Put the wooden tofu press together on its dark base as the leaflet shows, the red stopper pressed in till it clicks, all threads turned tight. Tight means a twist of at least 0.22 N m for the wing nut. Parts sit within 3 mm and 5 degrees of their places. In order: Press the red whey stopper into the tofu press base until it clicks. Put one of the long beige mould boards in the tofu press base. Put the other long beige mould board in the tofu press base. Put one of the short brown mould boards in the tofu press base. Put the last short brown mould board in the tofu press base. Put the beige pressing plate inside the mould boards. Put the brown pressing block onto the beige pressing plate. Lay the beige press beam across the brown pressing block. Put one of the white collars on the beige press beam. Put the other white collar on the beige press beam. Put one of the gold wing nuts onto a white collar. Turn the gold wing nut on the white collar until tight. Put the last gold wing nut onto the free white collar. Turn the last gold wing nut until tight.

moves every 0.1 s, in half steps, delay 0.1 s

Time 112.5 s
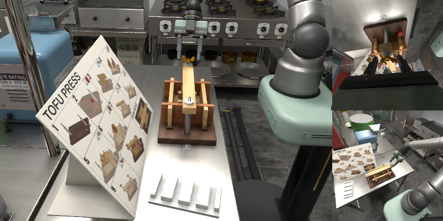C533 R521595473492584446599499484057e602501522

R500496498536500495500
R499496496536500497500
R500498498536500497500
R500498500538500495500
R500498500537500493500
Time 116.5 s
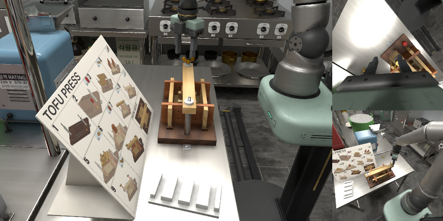C533 R520594481500600501569500428057e593482482

R465500464498516500500
R458500485498518500500
R461500509500518500500
R480500531500518500500e487510524
R500500544500518502500
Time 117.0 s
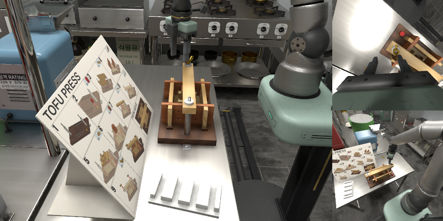C533 R512594477501600500557500418057e587485487

R526500543500518502500
R545502532500518500500
R552502511502516498500
R547500490502516498500
R524500469500516500500
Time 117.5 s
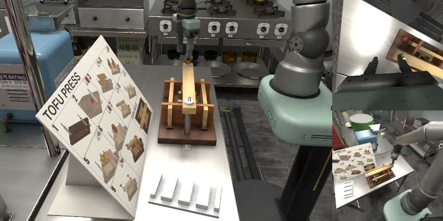C533 R521594484500600500542500409056e594482481

R505500461500516500500
R479502466500516498500
R459502479500516498500
R456500502498516500500
R466500521498518502500
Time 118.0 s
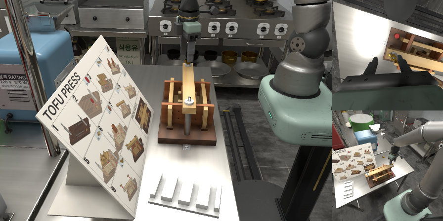C533 R517595478501600500527500404057e589483483

R491500536500518502500
R513500541500518500500
R538500531500518500500
R554500515502516500500
R554500493502516500500
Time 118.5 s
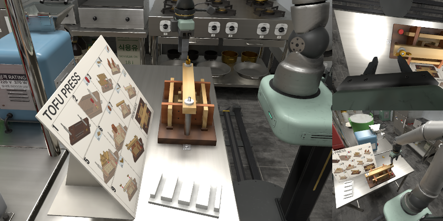C533 R519595485499600499510499400057e594482480

R543502476500516500500
R513502464500516498500
R491500461500516498500
R469500476500516500500
R458502487500516500500
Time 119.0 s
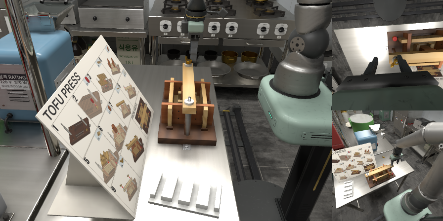C533 R524595478500600501493501400056e595481476

R472506488
R497508478
R509508477
R506508485e501500504
R503504494
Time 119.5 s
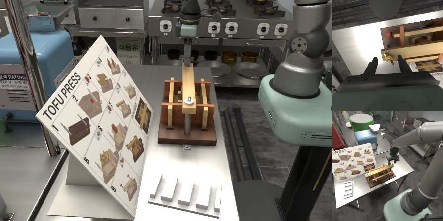C533 R521597474500600501488501401057e592482478

R502500500498502500500
R500500500
R500500500500500500500
R500500500500500500460
R500500500500500500460
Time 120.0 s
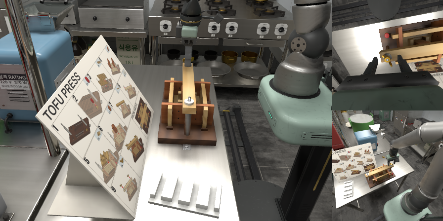C533 R521597473500600500487500401054e592482478

R500500500500500500461
hold
hold
hold
R500500498500504500500
R500500498500528500500
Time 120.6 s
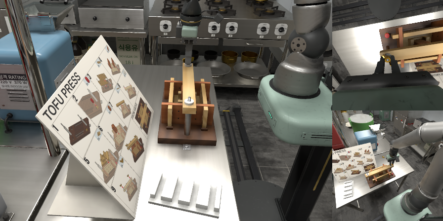C533 R521597474500600500487500401017e592482478

R500500498500554500500
R500500498500566500500
R500500498500568500500
R500500498500570500500
R500500498500570500500
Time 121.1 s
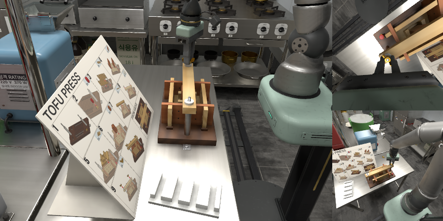C533 R521597474500600500438500421017e592481475

R500500498500568500500
R500500498500564500500
R500500498500540500500
R500500498500516500500
hold
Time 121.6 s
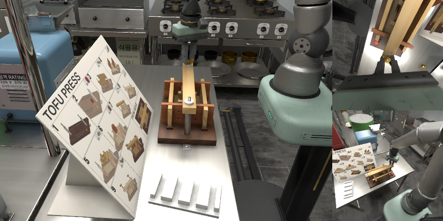C533 R521597473500600500409500460017e591481474

hold
R500500498500502500517
hold
R500500500
hold
